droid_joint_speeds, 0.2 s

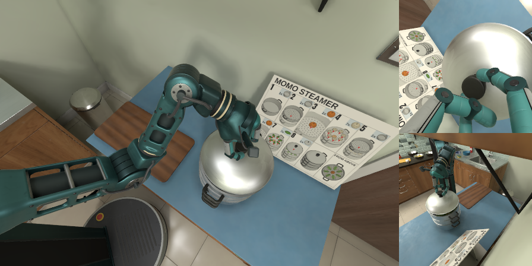R joints -7 45 100 -42 -90 -155, 645 -47 305, 32 -27 -91, -69 58 -43, 40, tips 0 30 107, 24 14 154, -24 14 155. Torso joints 671. Base. Camera 437 -174 739, 23 44 -87, 90 -44 1

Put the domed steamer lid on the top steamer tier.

[-0.01, -0.04, 0.00, -0.01, 0.03, 0.03, 0.83, 0.000, 0.000, 0.000, 0.000, 0.000, 0.000, 0.000, 0.000, 0.000, 0.000, 0.000, 0.000, 0.00]
